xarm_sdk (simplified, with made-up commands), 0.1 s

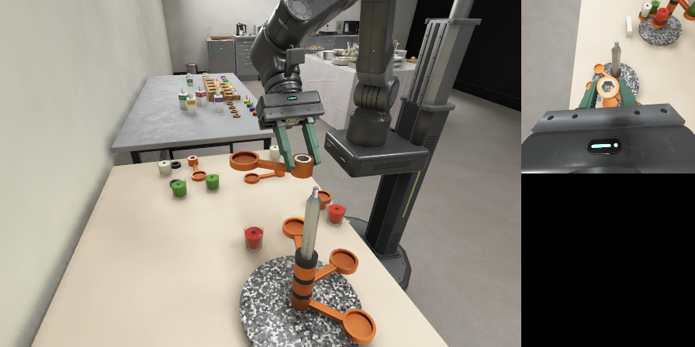R 481 458 288, -9 70 -71, 99 13 0, 38. Camera 627 842 502, -16 -84 -51, -98 18 0
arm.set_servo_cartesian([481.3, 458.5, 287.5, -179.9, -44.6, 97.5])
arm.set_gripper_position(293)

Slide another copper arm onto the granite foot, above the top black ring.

arm.set_servo_cartesian([486.5, 502.1, 316.4, -179.7, -45.0, 91.8])
arm.set_gripper_position(196)
